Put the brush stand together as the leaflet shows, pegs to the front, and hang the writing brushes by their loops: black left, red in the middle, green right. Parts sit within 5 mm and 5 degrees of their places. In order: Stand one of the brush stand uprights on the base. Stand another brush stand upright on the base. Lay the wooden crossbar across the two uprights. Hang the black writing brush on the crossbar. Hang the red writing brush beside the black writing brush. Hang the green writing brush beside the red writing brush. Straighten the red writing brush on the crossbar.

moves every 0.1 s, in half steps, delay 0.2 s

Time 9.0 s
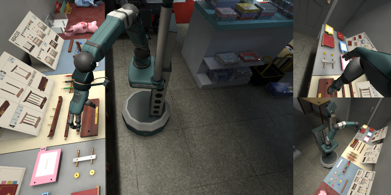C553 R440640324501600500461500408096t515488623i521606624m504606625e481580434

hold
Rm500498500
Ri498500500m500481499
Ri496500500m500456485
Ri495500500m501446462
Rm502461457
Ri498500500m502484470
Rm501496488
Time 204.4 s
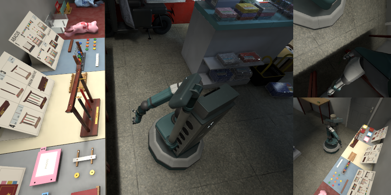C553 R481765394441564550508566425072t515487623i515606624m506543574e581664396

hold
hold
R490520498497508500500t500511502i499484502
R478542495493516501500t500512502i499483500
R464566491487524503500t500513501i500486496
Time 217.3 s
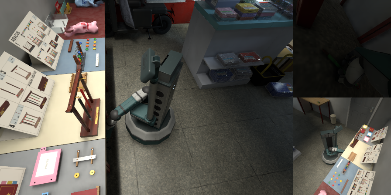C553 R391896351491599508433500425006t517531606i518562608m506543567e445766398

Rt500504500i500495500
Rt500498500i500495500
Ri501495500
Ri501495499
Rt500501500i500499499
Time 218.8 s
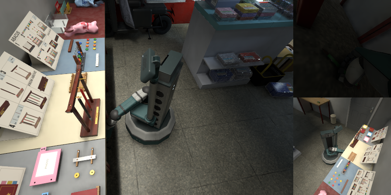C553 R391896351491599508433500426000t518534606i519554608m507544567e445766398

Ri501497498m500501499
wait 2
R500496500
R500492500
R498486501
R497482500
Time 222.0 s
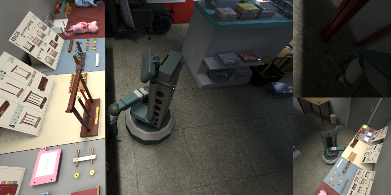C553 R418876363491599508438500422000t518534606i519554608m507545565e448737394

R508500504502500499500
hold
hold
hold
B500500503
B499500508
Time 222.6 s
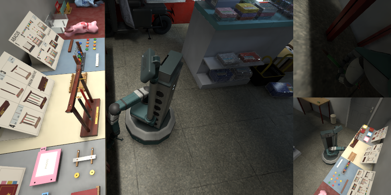C553 R420876365491599508438501421000t518534606i519554608m507545565e448736394

B498500515
B497500521
R502500499 B497500527
B496500533
B496500538
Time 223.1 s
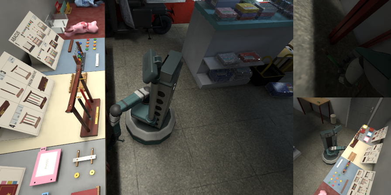C553 R426876359491599508443501418000t518534606i519554608m507545565e452736389

B495500544
R502500499500500500500 B494500549
B493500555
B493500559
B493500564
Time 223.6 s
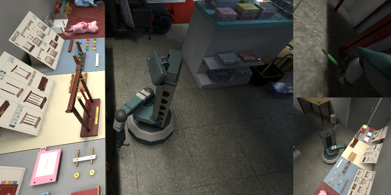C553 R444876343490599506457501410000t518534606i519554608m507545565e465736377

R500498500 B492499568
B491499572
B491499575
B491499578
R502500499 B490499582
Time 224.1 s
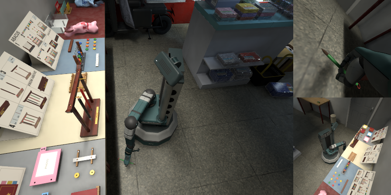C553 R475876326489599503480501402000t518534606i519554608m507545565e487736363

B490499585
B490499587
B490499588
B489499589
B489499590
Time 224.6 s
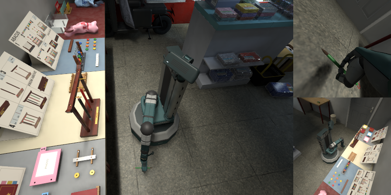C553 R517876315488599500510501401000t518534606i519554608m507545565e517736355

Rt500503498i500497499 B489499591
B489499591
B489499591
B490499590
B490499589
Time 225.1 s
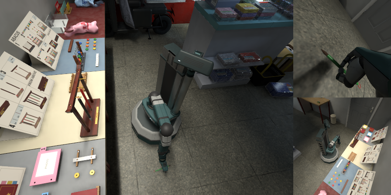C553 R564876318489599496542501409000t518535606i519554608m507545565e552736356

B490499587
B490499585
B490499583
B490499581
B491499577
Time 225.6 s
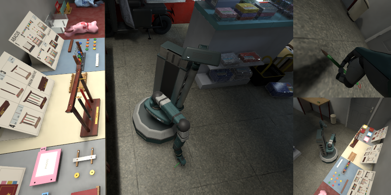C553 R606876335491599493567501426000t518535606i519554608m507545565e582736367

B491499573
B492499569
B492499566
R500500500 B493499561
B493499556
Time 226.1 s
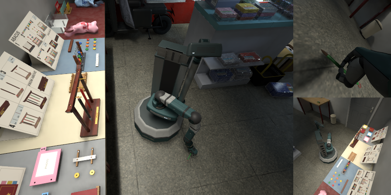C553 R635876358493599491584501446000t518535606i519554608m507545565e604736383

B494499551
B495499546
R500500500 B496499541
B496499535
B497499529
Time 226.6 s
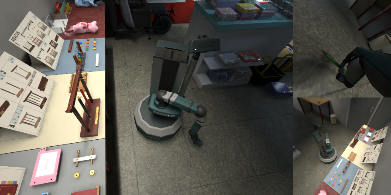C553 R652876379494599490592501462000t518535606i519554608m507545565e617736398

R500498500 B497499523
B498499517
R499500498 B499499511
hold
hold
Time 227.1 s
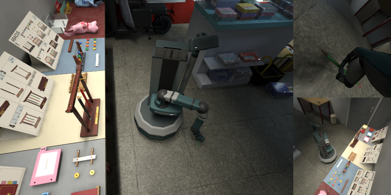C553 R657876388495599489595501469000t518535606i519554608m507545565e621736404

hold
R500498500t500502499i501496498 B500500500
R500494500
R500488500e500488500
R500480500e500480500
R500474500e500474500
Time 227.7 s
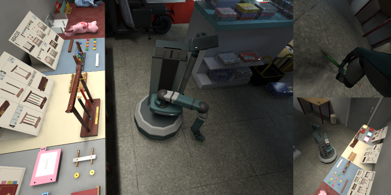C553 R657876388495599489595501469000t517535606i519554608m507545565e621735404

R500468500e500468500
R500460500e500460500
R500454500e500456500
R500450500e500450500
R500446500e498448501
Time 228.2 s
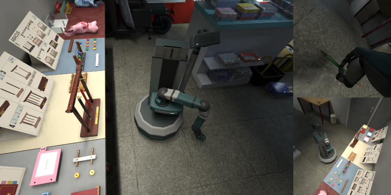C553 R657867388495599489595501469000t517535606i519554608m507545565e621726404

R500454500e500456500
R500456500e500456500
R500456500e500456500
R500456500e500456500
R500458500e500458500
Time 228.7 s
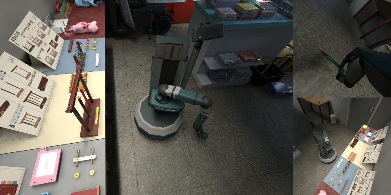C553 R658855388495599489595501469000t517535606i519554608m507545565e621713404

R500458500e500458500
R500460500e500460500
R500460500e500462500
R500462500e500462500
R500460500e500460500
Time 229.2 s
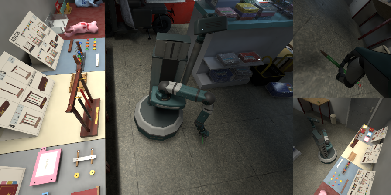C553 R658844388495599489595501469000t517535606i519554608m507545565e621703404

R500458500e500460500
R500462500e500462500
R500462500e500462500
R500460500e500460500
R500460500e500460500
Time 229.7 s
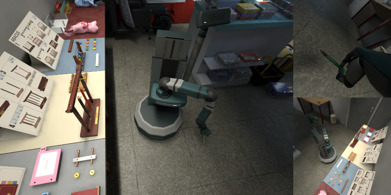C553 R657834388495599489595501469000t517535606i519554608m507545565e621693404

R500462500e500462500
R500464500e500464500
R500464500e500464500
R500462500e500462500
R500460500e500460500
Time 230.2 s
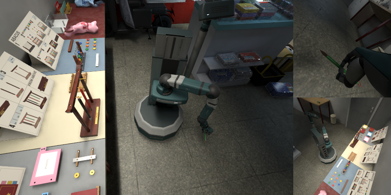C553 R657824388495599489595501469000t517535606i519554608m507545565e621683404

R499462498e500462500
R499466498e500466500
R500466500e500466500
R500462500e500464500
R500460500e500460500
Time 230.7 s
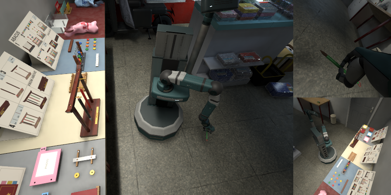C553 R657815388495599489595501469000t517535606i519554608m507545565e621674404

R500460500e500460500
R500462500e500462500
R498462501e500462500
R498462501e500462500
R500462500e500462500
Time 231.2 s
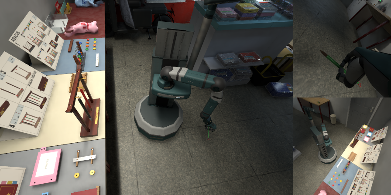C553 R657805388495599489595501469000t517535606i519554608m507545565e621664404

R500462500e500462500
R500462500e500464500
R500462500e500462500
R500462500e500462500
R500464500e500464500
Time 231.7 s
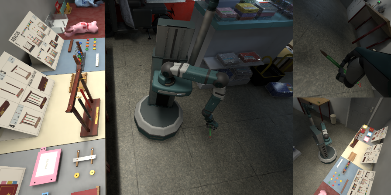C553 R657795388495599489595501469000t517535606i519554608m507545565e621654404

R500466500e500466500
R500464500e500464500
R500462500e500462500
R500462500e500462500
R500464500e500464500
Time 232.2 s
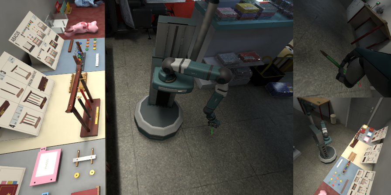C553 R657786388495599489595501469000t517535606i519554608m507545565e621645404

R500466500e502466499
R500470500e502470499
R500478500e502478499
R498486501e502486499
R500492500
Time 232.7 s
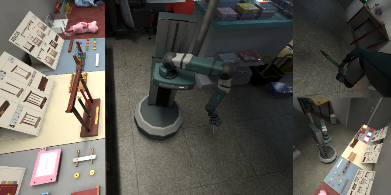C553 R658778388495599489595501469000t517535606i519554608m507545565e621637404

hold
hold
hold
hold
B496500504
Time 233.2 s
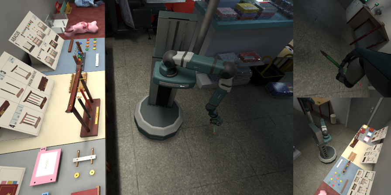C553 R658777388495599489595501469000t517535606i519554608m507545565e621636404

B485500514
B471499527
R500498503 B458499538
B448498547
B440497555
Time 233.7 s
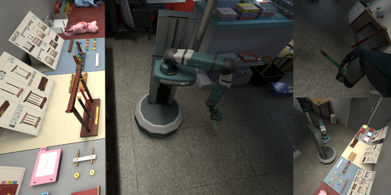C553 R663777406496599489597501476000t517535606i519554608m507545565e626636420

R500498503 B436497561
B434496561
B436497560
B442497555
Ri501496497 B450498547
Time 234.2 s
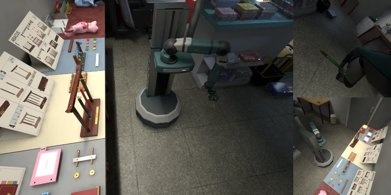C553 R671776464498599488600501497000t517535606i519554608m507545565e632636469

B461498537
R500500497 B474499524
B488500511
hold
R500500500
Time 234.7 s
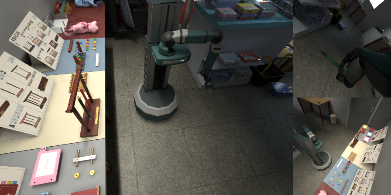C553 R671776495500599488600501508000t517535606i520554608m507545565e631636496

hold
hold
R495488478497502497500 B500500500
R490476454496504495500
R484464428492508494500
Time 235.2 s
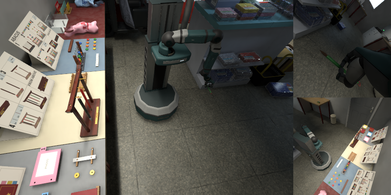C553 R671776493500599488600501508000t517535606i520554608m507545565e631635495

R480456413491510492500
R473452402490512491500
R467450400487512490500
R462450401485510492500
R461450403485512492500
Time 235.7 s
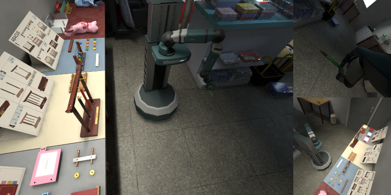C553 R665765472506598479600493499000t517535606i520554608m507545565e626626481

R455450405485512494500
R450450406485512494500
R445450408485514494500
R441450411483514496500
R438450413482514497500
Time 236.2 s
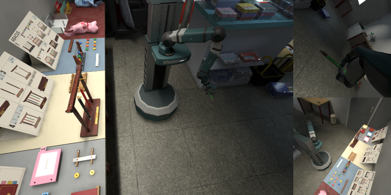C553 R654752448509594466599487489000t517535606i520554608m507545565e617617467

R435450416482514497500
R431450420482514497500
R428448422480514498500
R425448425482514500500
R423450429482516500500
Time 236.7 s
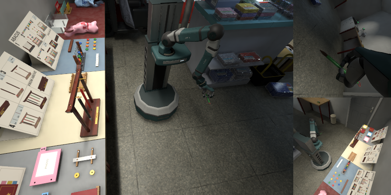C553 R637738428507587451596481480000t517535606i520554608m507545565e605608456

R418450433482516500500
R416450437481516503500
R415450441480516504500
R411450444480516504500
R408450446481518505500
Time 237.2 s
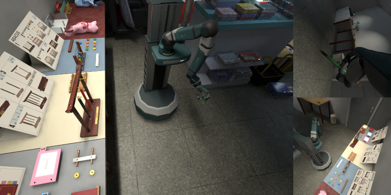C553 R617725411499578437593478471000t517535606i520554608m507545565e590599449

R410448445481518505500
R411448444482518507500
R413450442482518507500
R415450438482518510500
R416452437482518510500
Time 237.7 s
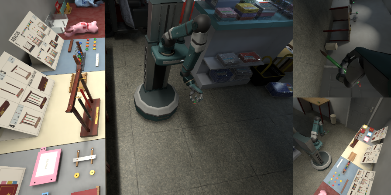C553 R595711397484567427589477460000t517535606i520554608m507545565e575592447

R415452435484518508500
R415454435485518510500
R413454437485518510500
R412454441485518510500
R407456445486518512500
